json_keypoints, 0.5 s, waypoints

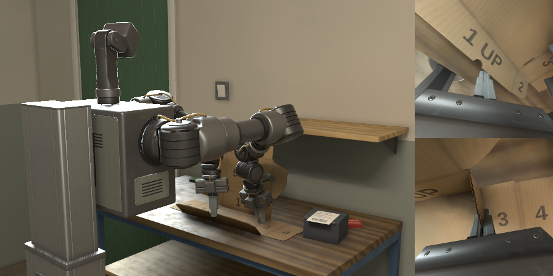R 608 -114 17, 35 1 -94, 2 -100 0, 3. L 455 -23 61, -6 -14 -99, 53 -84 9, 0. Base. Camera -758 -1097 598, 73 66 -17, 67 -74 -1
{"right": {"points": [566.0, -115.3, 129.7, 608.0, -103.1, 17.4, 608.6, -125.8, 17.4]}, "left": {"points": [461.7, -6.4, 179.5, 460.4, -31.2, 61.7, 449.7, -14.4, 60.0]}, "base": [0.0, 0.0, 0.000]}

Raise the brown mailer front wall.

{"right": {"points": [567.8, -115.5, 111.7, 607.6, -103.0, -1.5, 608.3, -126.1, -1.4]}, "left": {"points": [420.2, -5.4, 172.7, 437.7, -21.3, 54.6, 431.7, -1.8, 52.9]}}
